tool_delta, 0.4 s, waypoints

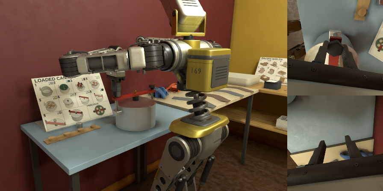R -16 211 1517, 0 100 0, -69 0 72, 48. L -140 265 1095, 0 100 0, -58 0 81, 33. Base. Camera 469, 0 24 97, 100 0 0

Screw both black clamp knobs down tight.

R504493500500500490510 L499500500501500500490 B500500500
